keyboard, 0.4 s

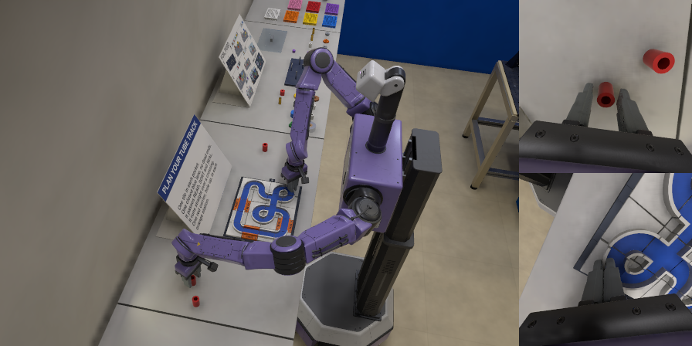R 176 1387 1229, 0 100 0, -83 0 -55, 6. L -189 1395 811, 0 100 0, -56 0 -83, 38. Base. Camera 1425, 2 73 69, 100 -3 0

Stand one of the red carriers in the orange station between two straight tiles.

R> f3 x6
